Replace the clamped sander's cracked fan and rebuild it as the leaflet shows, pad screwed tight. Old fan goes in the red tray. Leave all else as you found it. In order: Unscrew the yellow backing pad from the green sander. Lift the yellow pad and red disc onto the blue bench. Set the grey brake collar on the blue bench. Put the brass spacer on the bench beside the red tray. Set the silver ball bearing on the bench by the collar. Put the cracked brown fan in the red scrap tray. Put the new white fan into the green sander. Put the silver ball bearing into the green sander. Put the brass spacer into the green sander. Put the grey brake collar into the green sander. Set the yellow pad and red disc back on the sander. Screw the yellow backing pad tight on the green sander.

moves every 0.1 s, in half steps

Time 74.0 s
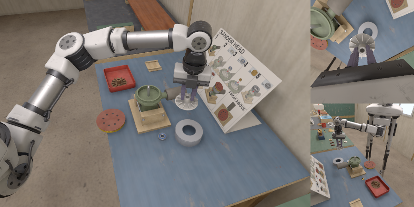C547 R532625374501600500599499486022e443586380

R412500571
R412500571
R412500571
R414502569
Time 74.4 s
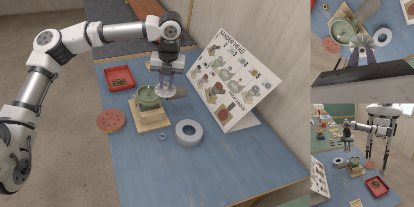C547 R513626389501600500599499486022e424586385

R423504562
R436510550
R460522533
R480532517
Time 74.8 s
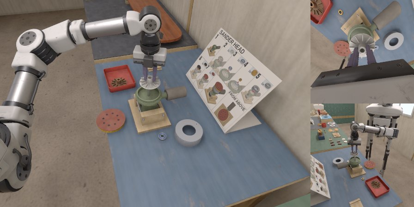C547 R500628400501600500599499486022e412588387

R495524505
R498510500
R500500500
hold
hold
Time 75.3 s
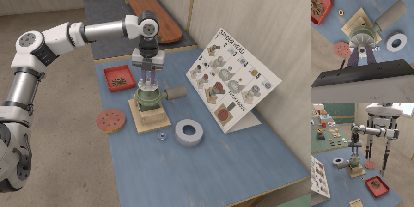C547 R499631401500600500599500486022e411590388

hold
R500508498e502510504
R500516498
R502522498
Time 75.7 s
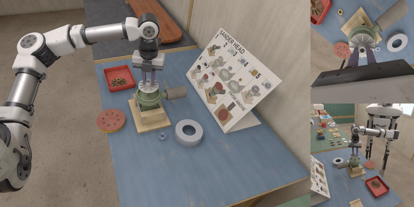C547 R499633401500600500599500486022e411591388

R500520500
R500512498
hold
R500500500
hold
R500502500
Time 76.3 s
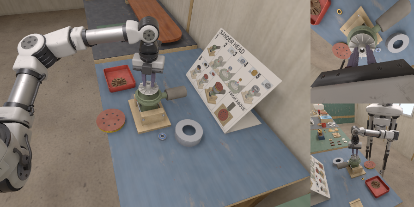C547 R499635401500600500599500486022e411593388

R500516500
R500532500
R500542500
R500542500
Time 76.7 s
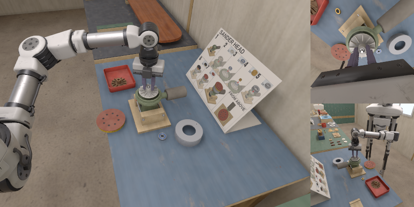C547 R499641400500600500599500486022e410595389

R500536500
R500526500
R500514500
hold
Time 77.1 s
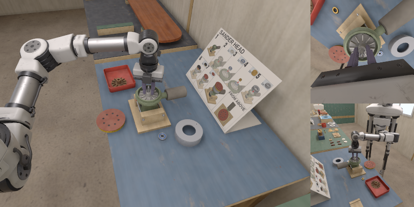C547 R499646400500600500599500486022e410597390

hold
R500502500
R500502500498500500513
R500500500
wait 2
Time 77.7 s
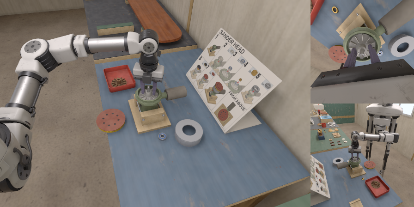C547 R499646400500600499599500486035e410597390

R500496500
R500478500
R500456500
R500436498
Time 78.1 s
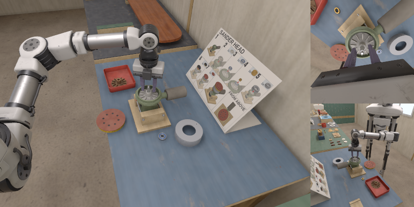C547 R499640400500600499599500486035e410595389

R503426494
R513442474
R524466449500500502512
R535486423
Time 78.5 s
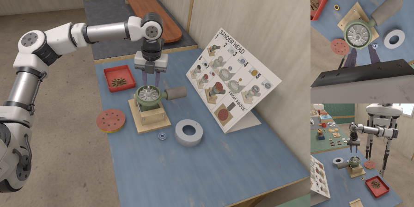C547 R503630393500600500599500486035e413589387

R543496406
R546506398e544496497
R546518400
R538544417
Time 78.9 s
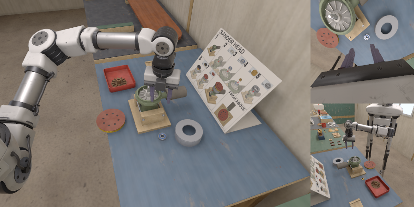C547 R512632372499600500599501486047e422587386

R529572438500502498500
R516596464
R506608485
R500608496
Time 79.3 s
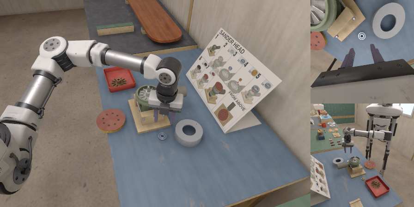C547 R515652366500600500599500485047e427594388

R500600500
R500580500
R500556500
R498528500
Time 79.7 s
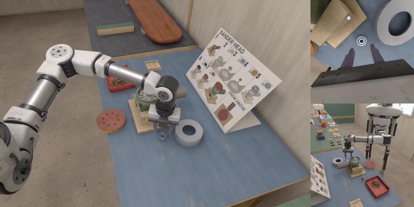C547 R515667366500600500599500485047e427602390

R500510500
hold
hold
hold
R501512506
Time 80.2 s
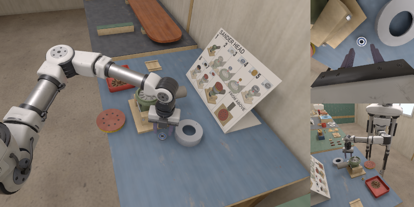C547 R515668366500600500599500485047e427602390

R501526512500498500500
R501540512e502526504
R501542508e502528504
R500538502
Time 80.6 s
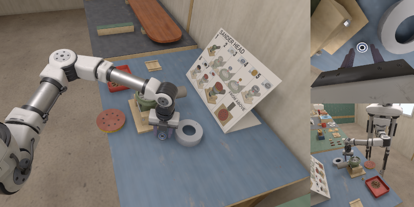C547 R515676368500600500599500486047e428607390

R500530500500500500500
R500516500
hold
R500500500
R500500500500500500460
R500500500500500500460
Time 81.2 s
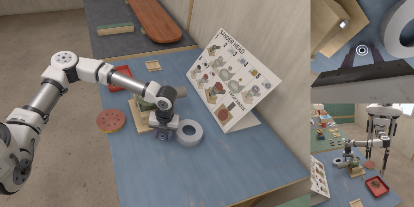C547 R515679368500600500599500486047e428609391

R500500500500500500460
hold
R500500500500500500460
R500500500500500500490
R500500500500500500490
R500500500500500500490
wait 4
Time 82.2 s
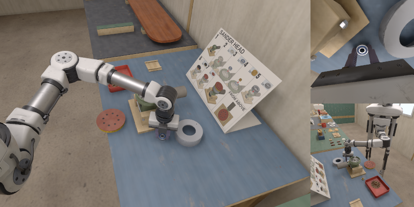C547 R515679368500600500599500486032e428609391

R500480500
R500458500
R500432500
R500414500
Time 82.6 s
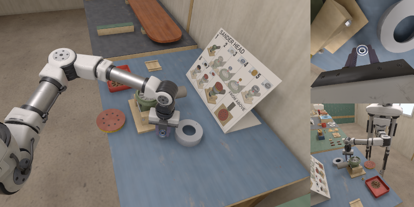C547 R515671368500600500599500486032e427605390

R500400502
R500394500
R500392502
R499394506
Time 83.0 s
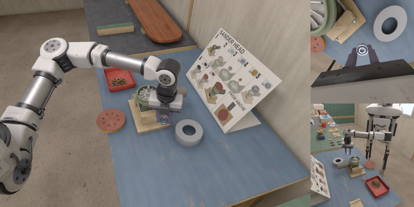C547 R515649368500600500599500486032e426594388

R491400521e493462489
R481410539e483470492
R469434562e469482498
R460458582
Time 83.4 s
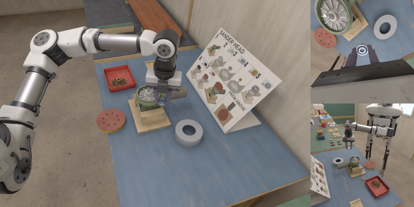C547 R511631376500600499599500486032e422587386

R453482593
R453496594
R458506584
R466512569
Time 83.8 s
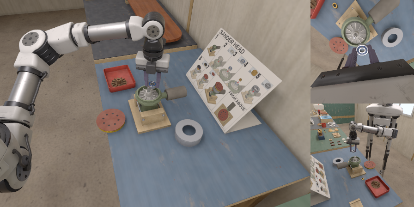C547 R502629395500600499599500486032e413589387

R479522543
R491530521
R497522506
hold
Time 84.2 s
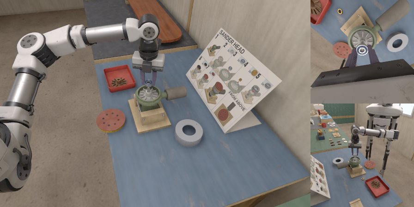C547 R499634401500600499599500486032e411591388

hold
hold
hold
R502510500
R502518500502500502500
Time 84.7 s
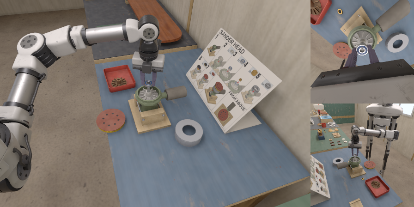C547 R499635401500600500599500486032e411592388

R502522498
R500520498
R500514500
hold
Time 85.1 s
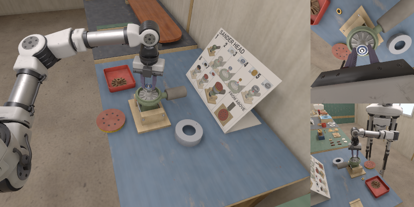C547 R499639401499600501599501486032e411593389

hold
hold
R500510500
R500520500
R500526500
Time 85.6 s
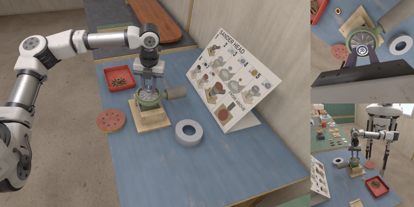C547 R499641401499600501599501486032e411594389

R500522500
hold
R500504500
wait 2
R500502500
R500500500500500500515
hold
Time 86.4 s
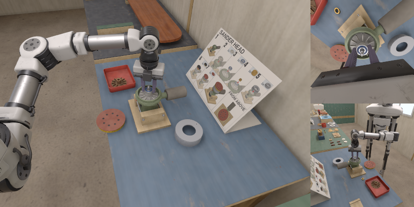C547 R499643401500600500599501486032e410595389

hold
hold
R500498500
R500480500
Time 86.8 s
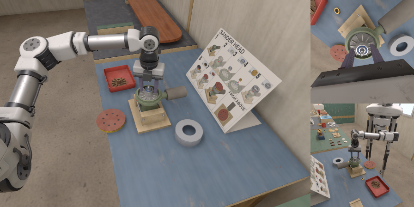C547 R499643401500600501599501486047e410595389

R498460500
R499442504
R494438513
R484454532
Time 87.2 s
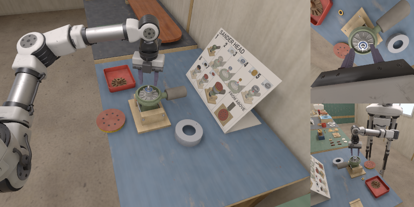C547 R499633402500600501599500486047e411590388

R472476554500500500487
R463492577
R457500590
R453510594
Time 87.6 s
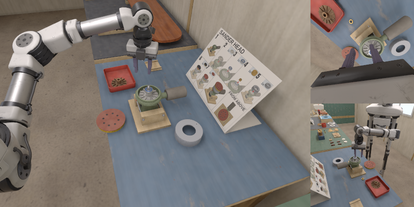C547 R492629416500600500599500486036e408590388

R455526590
R464554571
R476578549e490548513
R489598526
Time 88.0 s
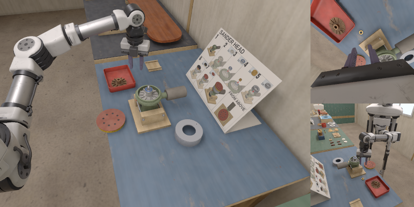C547 R484640431500600500599500486034e406597390

R497606508
R500602500
R500592500
R500574500
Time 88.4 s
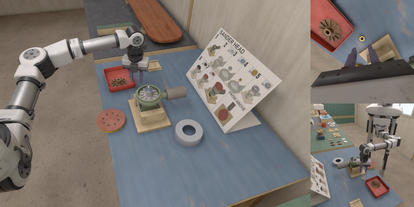C547 R484661433500600500599501486034e403607391

R500552500
R500526500
hold
hold
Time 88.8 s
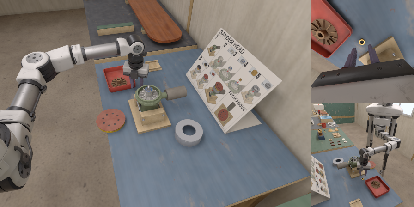C547 R484668433500600501599501486034e403611392

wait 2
R500514504
R501528510498500498500
R501542510
R501546506
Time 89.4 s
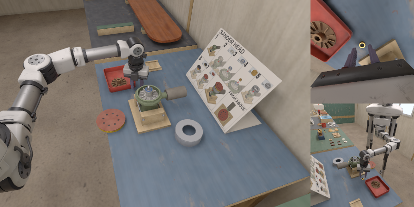C547 R484673434500600500599500486034e404614392

R500540502
R500530502
R500516500
hold
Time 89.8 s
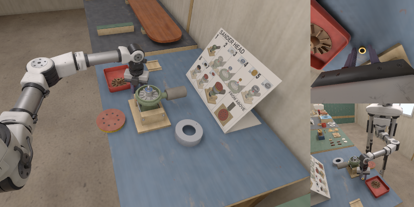C547 R484679435500600500599500486034e404617392

hold
R500500500500500500466
hold
hold
hold
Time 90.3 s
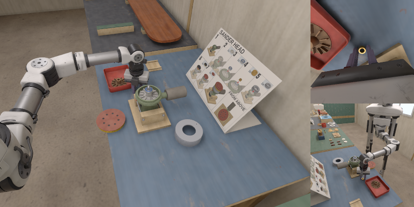C547 R484679434500600500599500486019e404617392

hold
hold
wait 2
R500480502
R500456502
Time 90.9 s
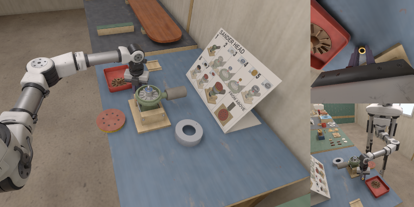C547 R484678435500600500599500486019e404616392

R500430500
R498414500
R498400500
R500394500
